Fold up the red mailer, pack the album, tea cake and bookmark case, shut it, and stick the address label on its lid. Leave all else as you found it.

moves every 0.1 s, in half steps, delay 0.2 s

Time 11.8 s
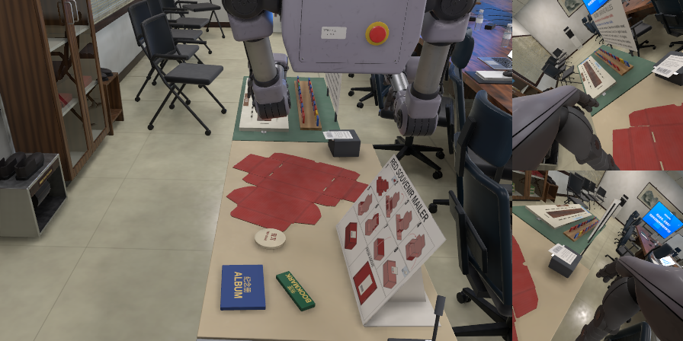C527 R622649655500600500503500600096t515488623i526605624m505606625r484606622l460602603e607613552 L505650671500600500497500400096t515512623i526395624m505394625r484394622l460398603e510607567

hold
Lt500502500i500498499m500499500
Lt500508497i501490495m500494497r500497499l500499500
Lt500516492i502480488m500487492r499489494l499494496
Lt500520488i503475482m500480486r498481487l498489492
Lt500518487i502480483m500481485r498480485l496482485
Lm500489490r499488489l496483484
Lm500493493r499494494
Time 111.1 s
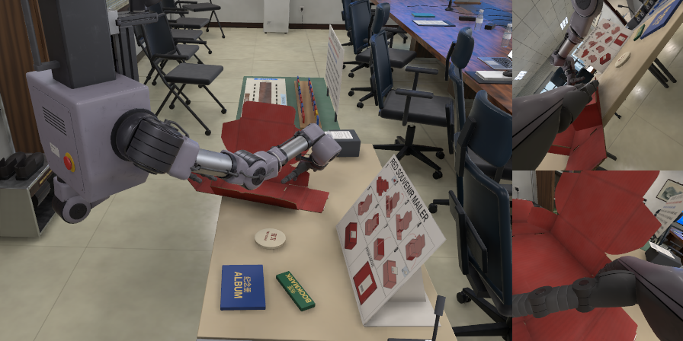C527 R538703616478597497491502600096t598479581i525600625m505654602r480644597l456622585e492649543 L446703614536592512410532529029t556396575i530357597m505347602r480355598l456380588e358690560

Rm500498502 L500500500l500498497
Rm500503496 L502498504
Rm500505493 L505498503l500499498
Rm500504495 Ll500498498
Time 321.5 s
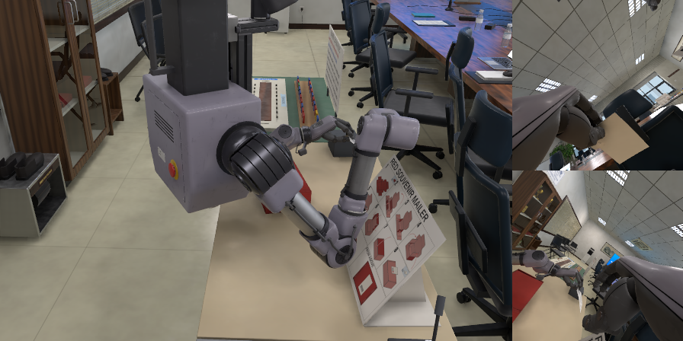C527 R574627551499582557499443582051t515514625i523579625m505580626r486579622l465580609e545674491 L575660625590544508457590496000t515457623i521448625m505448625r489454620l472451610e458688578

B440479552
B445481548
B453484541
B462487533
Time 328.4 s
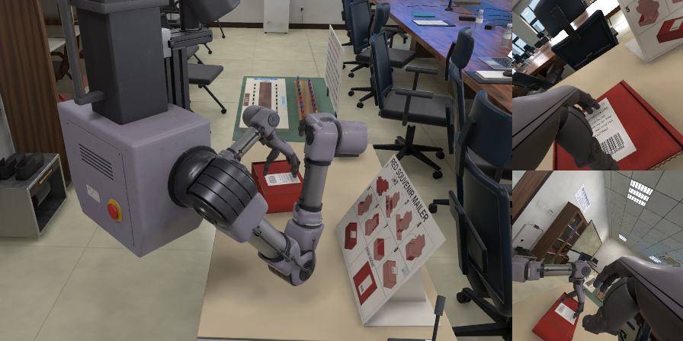C527 R533627541484582555478443579051t515514625i523579625m505580626r486579622l465580609e521674475 L519688613489599498403489480092t515506624i525400625m505399626r484400622l462405607e455665552

L487526498499500502500
L501520498m500501500
L498510499
L491494496
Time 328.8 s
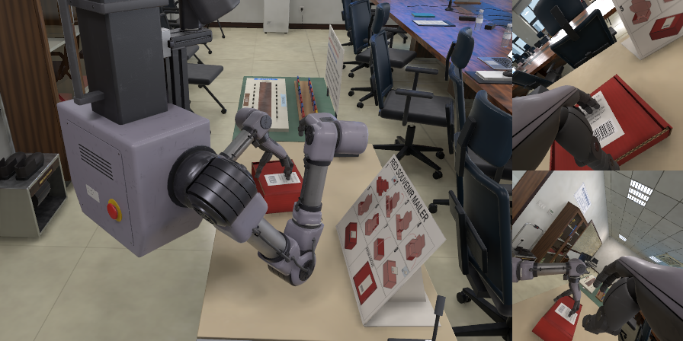C527 R533627541484582555478443579051t515514625i523579625m505580626r486579622l465580609e521674475 L514691612489599498403489480092t515507624i525400625m505401624r484399622l462404606e451669550

L482482495m500497501
L468482494
L459496493m500501500
L468518494m500501500
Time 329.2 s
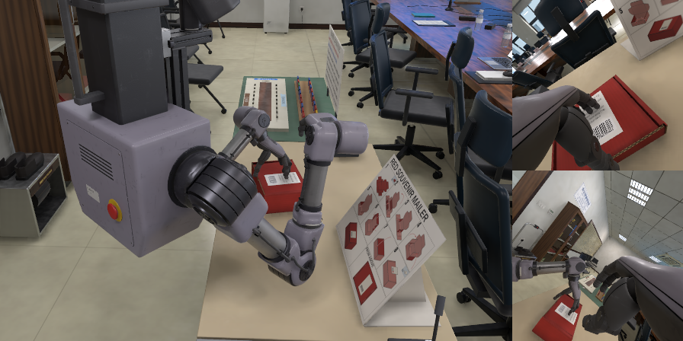C527 R533627541484582555478443579051t515514625i523579625m505580626r486579622l465580609e521674475 L511689611489599498403488480093t515507624i525400625m505399625r484399622l462404606e451670550

L488528497
L500522500
L500510500
L492494497
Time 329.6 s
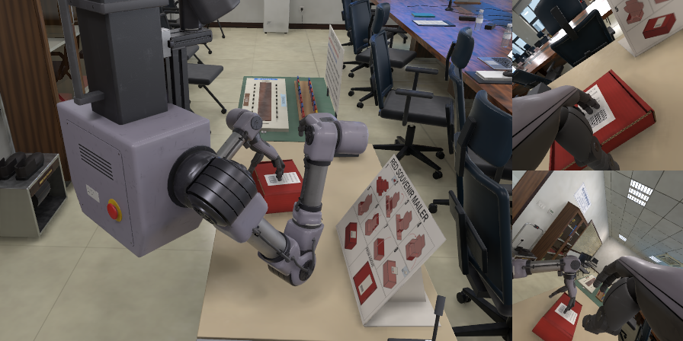C527 R533627541484582555478443579051t515514625i523579625m505580626r486579622l465580609e521674475 L506691610489599498403489480091t515507624i525400625m505402625r484399622l462404606e446673549

L483480496m500496500
L470482495m500498500
L459494493m500499500
L467518492m500501500
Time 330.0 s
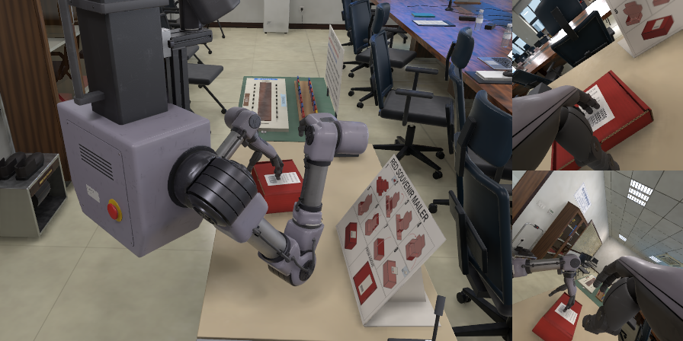C527 R533627541484582555478443579051t515514625i523579625m505580626r486579622l465580609e521674475 L504689610489599498403489480092t515507624i525400625m505399625r484399622l462404606e446673549

L486530496m500501500
L500522500
L500508500
L494488498
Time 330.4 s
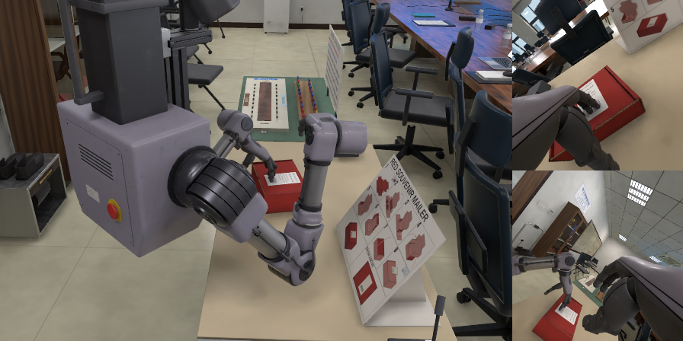C527 R533627541484582555478443579051t515514625i523579625m505580626r486579622l465580609e521674475 L499691609489599498403489480091t515507624i525400625m505401624r484399622l462404606e441676548

L490464501m500497501
L478444512
L464436522
L454434527m500501500
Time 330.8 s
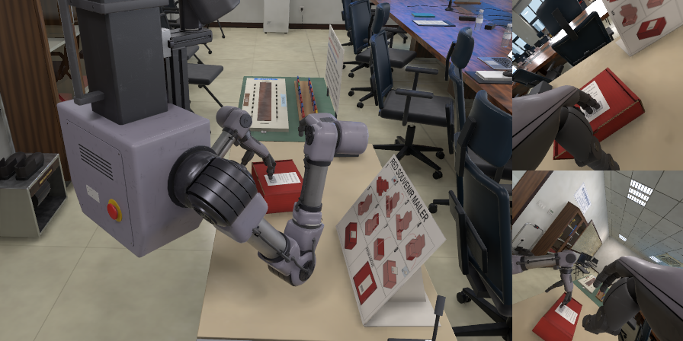C527 R533627541484582555478443579051t515514625i523579625m505580626r486579622l465580609e521674475 L498687609489599497403488480092t515507624i525400625m505399625r484399622l462404606e441676549

L451432528500500500500
L451434528502500494500
L449434526500500488500
L447436525499500490500
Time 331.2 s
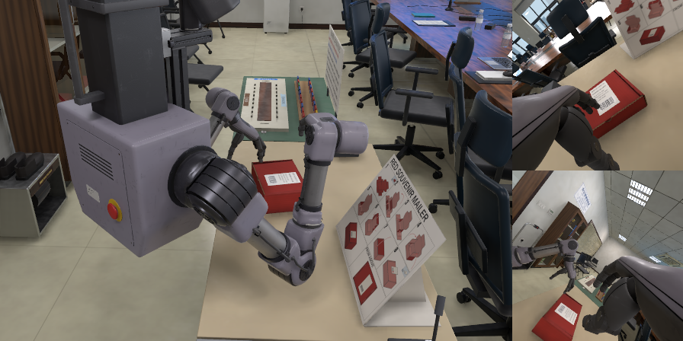C527 R533627541484582555478443579051t515514625i523579625m505580626r486579622l465580609e521674475 L488673614489599498403489480092t515507624i525400625m505400625r484399622l462404606e436673560

L452438526498500492500
L472460517
hold
L501500498
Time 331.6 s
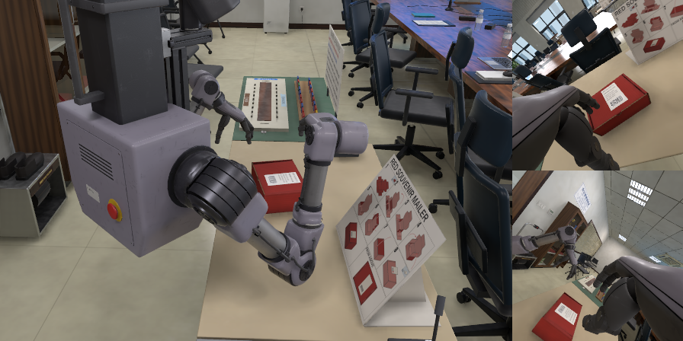C527 R533627541484582555478443579051t515514625i523579625m505580626r486579622l465580609e521674475 L479660620496600499402495480092t515507624i525400625m505400625r484399622l462404606e422668573

hold
hold
hold
hold
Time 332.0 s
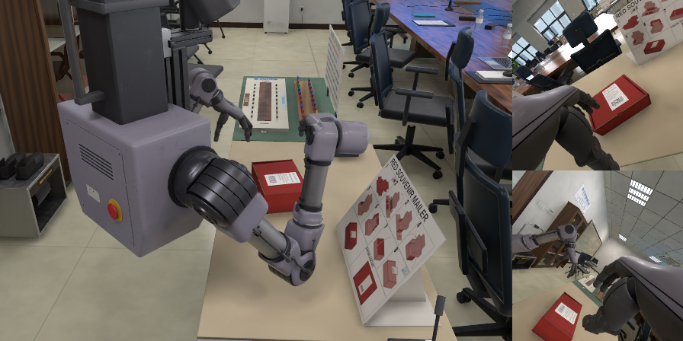C527 R533627541484582555478443579051t515514625i523579625m505580626r486579622l465580609e521674475 L478659620496600498402496480092t515507624i525400625m505400625r484399622l462404606e420667575

L502500501
L501500503
hold
hold
hold
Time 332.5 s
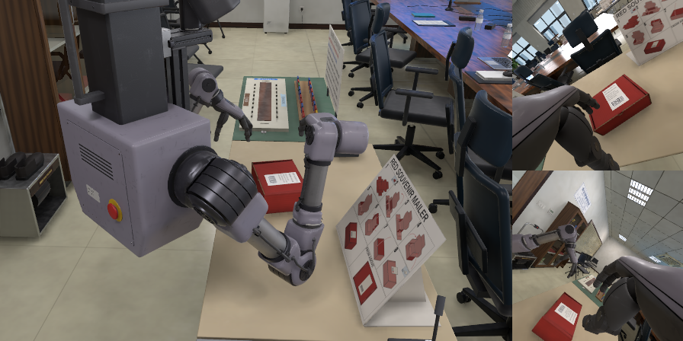C527 R533627541484582555478443579051t515514625i523579625m505580626r486579622l465580609e521674475 L478659620496600498402496480092t515507624i525400625m505400625r484399622l462404606e420667575

hold
hold
hold
hold
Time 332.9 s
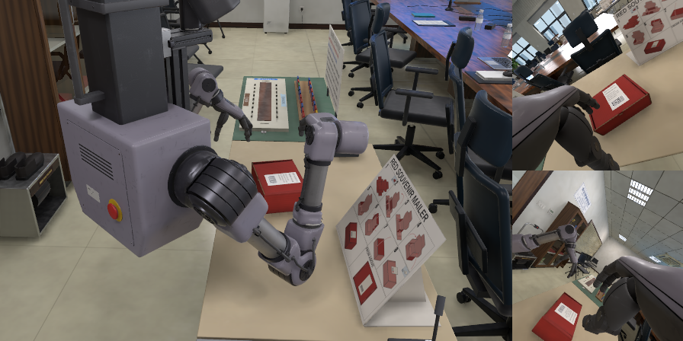C527 R533627541484582555478443579051t515514625i523579625m505580626r486579622l465580609e521674475 L478659620496600498402496480092t515507624i525400625m505400625r484399622l462404606e420667575

hold
hold
hold
hold
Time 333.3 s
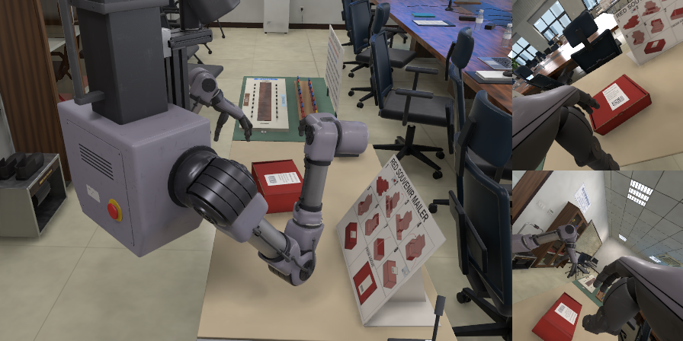C527 R533627541484582555478443579051t515514625i523579625m505580626r486579622l465580609e521674475 L478659620496600498402496480092t515507624i525400625m505400625r484399622l462404606e420667575

done
